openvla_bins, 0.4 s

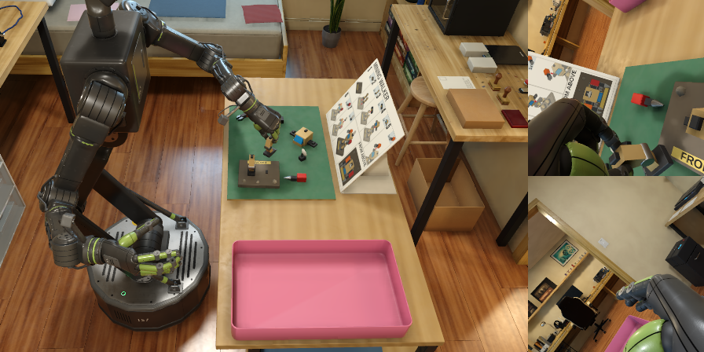R -225 140 1058, 85 -38 37, 52 56 -64, 96, tips 15 -12 123, 21 106 124, 4 106 125, -13 107 122, -28 104 102. L 22 -126 1575, 19 46 86, -83 -40 40, 3, tips 17 -35 124, 17 -61 125, 6 -45 62, -10 -43 55, -22 -42 50. Base. Camera 1963, 4 -70 -72

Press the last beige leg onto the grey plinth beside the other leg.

128 128 128 128 128 128 255 128 128 128 128 128 128 128 128 128 128 128 128 128 128 128 126 143 114 130 88 85 0 128 128 128 128 128 128 128 128 128 128 128 128 128 128 128 128 128 128
